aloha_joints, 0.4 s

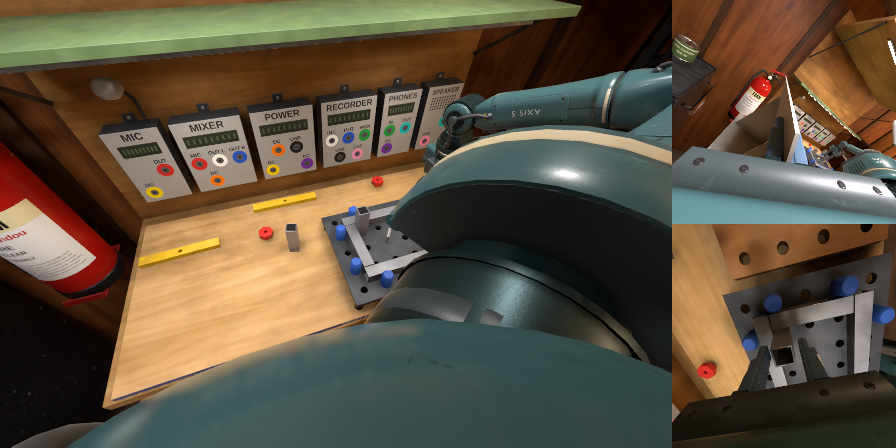R joints 64 114 -90 106 -86 65 111, 217 -582 112, 0 0 -100, -86 50 0, 40. L joints 49 124 -77 88 26 83 99, 294 539 409, 70 -71 -1, -62 -62 48, 3. Torso joints 465. Base. Head -49 48. Camera 81 -59 551, 44 -50 -74, -75 -66 0
[0.861, 2.163, -1.346, 1.530, 0.449, 1.457, 1.721, 0.03, 1.125, 1.992, -1.570, 1.851, -1.506, 1.135, 1.942, 0.36, 0.465, 0.000, 0.000, 0.000, -0.850, 0.840]

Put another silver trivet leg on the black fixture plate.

[0.866, 2.161, -1.351, 1.531, 0.459, 1.460, 1.720, 0.00, 1.117, 1.950, -1.493, 1.947, -1.533, 1.183, 1.992, 0.36, 0.465, 0.000, 0.000, 0.000, -0.849, 0.840]
